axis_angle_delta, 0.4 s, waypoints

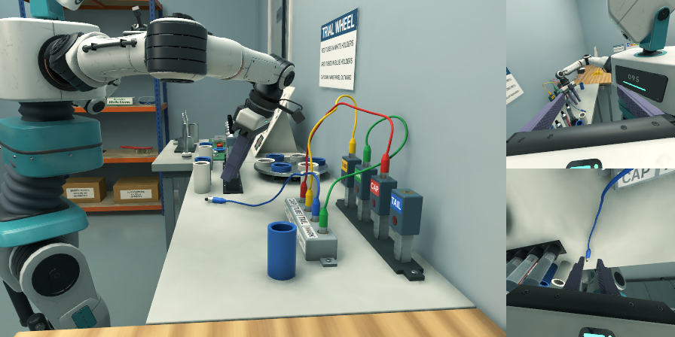R 321 -372 83, -18 40 -90, -87 -48 -4, 30. L 349 46 395, -41 -88 -22, -90 43 -5, 128. Camera -242 -1059 306, 66 71 -23, 73 -68 0

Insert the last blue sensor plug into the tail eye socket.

right position: -0.1 2.5 -3.8; rotation: 0.45 0.88 -0.14 3.7
left position: 0.0 0.0 0.0
